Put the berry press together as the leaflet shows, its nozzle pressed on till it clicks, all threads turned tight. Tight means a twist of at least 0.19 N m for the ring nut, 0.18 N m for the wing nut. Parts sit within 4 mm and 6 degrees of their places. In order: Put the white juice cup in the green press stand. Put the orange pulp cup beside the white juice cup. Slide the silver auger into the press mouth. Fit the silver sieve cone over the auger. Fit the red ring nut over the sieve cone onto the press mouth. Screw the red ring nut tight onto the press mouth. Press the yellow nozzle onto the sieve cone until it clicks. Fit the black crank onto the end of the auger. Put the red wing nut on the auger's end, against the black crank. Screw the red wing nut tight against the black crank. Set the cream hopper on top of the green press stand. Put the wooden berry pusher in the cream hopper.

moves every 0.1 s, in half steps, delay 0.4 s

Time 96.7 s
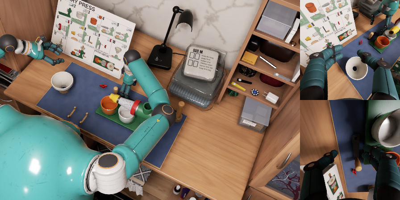C557 R503840482500600500457500410061t500460645i512539647m488538647e534781414 L424807500574561528536500407034t500526645i512475647m488475646e321795446

R498522500
R496542499
R496550499
R498544501
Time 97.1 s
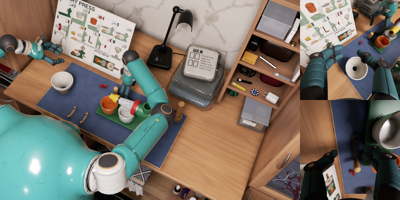C557 R503840482500600500457500410061t500460645i512539647m488538647e534781414 L424807500574561528536500407034t500526645i512475647m488475646e321795446

R500534502502500500500
R500524500t500504500i500496500m500496500
R499514498t500505500i500495500m500495500
Rt500505500m500495500
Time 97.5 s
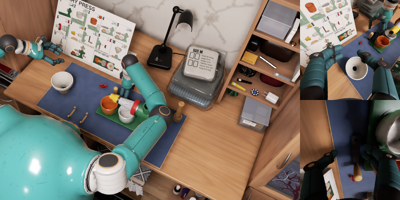C557 R502849482499600500457499410061t500460645i512539647m488538647e533786414 L424807500574561528536500407034t500526645i512475647m488475646e321795446

R500502500t500505500i500495500m500495500
Rt500505500i500494500m500495500
R500502500t500505500m500495499
R500502500t500505500i500494499m500494499
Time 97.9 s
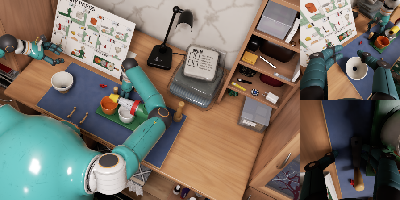C557 R502853481499600500457500410054t500464645i512535647m488535647e532788413 L424807500574561528536500407034t500526645i512475647m488475646e321795446

Rt500505500i500494499m500495500
Rt500505500i500494499m500495500
Rt500505500i500495500m500496500
Rt500505500i500496500m500495500
